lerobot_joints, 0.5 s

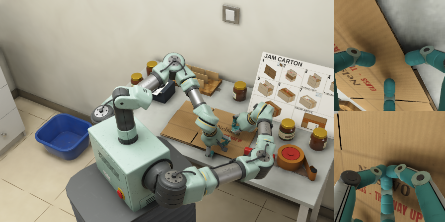R joints 75 12 -76 61 -101 79 -67, 595 67 22, -5 62 -78, -9 -78 -62, 0, tips 0 -12 147, 6 -1 145, -7 -1 145. L joints 103 10 -115 116 -132 93 -74, 447 37 20, 31 15 -94, -85 -41 -34, 45, tips 0 32 133, 26 -15 132, -26 -15 133. Torso joints 268. Base. Camera -409 -961 1380, 40 64 -65, 81 -58 -7
{"right_j1.pos": 75.2, "right_j2.pos": 11.7, "right_j3.pos": -75.8, "right_j4.pos": 60.9, "right_j5.pos": -100.9, "right_j6.pos": 79.5, "right_j7.pos": -66.9, "right_grip.pos": 0, "right_thumb_x.pos": 0.0, "right_thumb_y.pos": -11.6, "right_thumb_z.pos": 146.8, "right_index_x.pos": 5.8, "right_index_y.pos": -1.0, "right_index_z.pos": 144.9, "right_middle_x.pos": -7.0, "right_middle_y.pos": -1.1, "right_middle_z.pos": 145.5, "left_j1.pos": 103.0, "left_j2.pos": 10.3, "left_j3.pos": -114.8, "left_j4.pos": 116.3, "left_j5.pos": -131.5, "left_j6.pos": 92.6, "left_j7.pos": -73.7, "left_grip.pos": 32, "left_thumb_x.pos": 0.0, "left_thumb_y.pos": 32.1, "left_thumb_z.pos": 133.2, "left_index_x.pos": 25.6, "left_index_y.pos": -14.9, "left_index_z.pos": 132.3, "left_middle_x.pos": -26.1, "left_middle_y.pos": -14.9, "left_middle_z.pos": 132.6, "t1.pos": 268.2, "forward.pos": 0.0, "left.pos": 0.0, "turn_left.pos": 0.0}

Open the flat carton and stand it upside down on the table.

{"right_j1.pos": 74.7, "right_j2.pos": 11.2, "right_j3.pos": -76.1, "right_j4.pos": 60.0, "right_j5.pos": -101.0, "right_j6.pos": 79.3, "right_j7.pos": -67.2, "right_grip.pos": 0, "right_thumb_x.pos": 0.0, "right_thumb_y.pos": -7.3, "right_thumb_z.pos": 145.0, "right_index_x.pos": 2.8, "right_index_y.pos": 3.0, "right_index_z.pos": 143.9, "right_middle_x.pos": -2.0, "right_middle_y.pos": 0.9, "right_middle_z.pos": 144.5, "left_j1.pos": 107.6, "left_j2.pos": 18.1, "left_j3.pos": -111.6, "left_j4.pos": 115.9, "left_j5.pos": -128.4, "left_j6.pos": 89.0, "left_j7.pos": -79.9, "left_grip.pos": 24, "left_thumb_x.pos": 0.0, "left_thumb_y.pos": 26.2, "left_thumb_z.pos": 130.9, "left_index_x.pos": 25.8, "left_index_y.pos": -15.1, "left_index_z.pos": 132.4, "left_middle_x.pos": -26.4, "left_middle_y.pos": -15.2, "left_middle_z.pos": 132.5, "t1.pos": 268.0, "forward.pos": 0.0, "left.pos": 0.0, "turn_left.pos": 0.0}
